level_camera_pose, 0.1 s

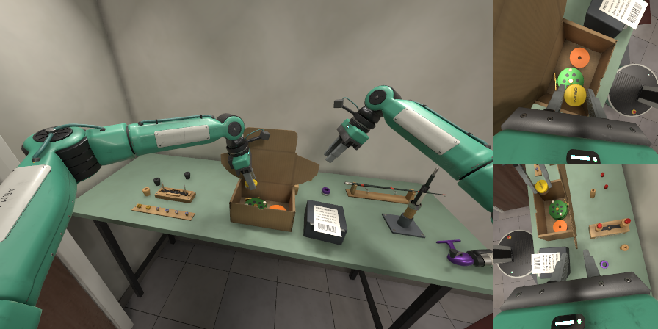R 280 295 557, -47 88 10, 20 -1 98, 30. L 22 380 525, 34 94 0, -2 1 -100, 42. Base. Camera 531, 0 51 86, 100 -1 0
R570574389453588510520499598030 L506595381534594500498501400042 B500500500

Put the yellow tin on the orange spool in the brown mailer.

L519597378534594497488501401038
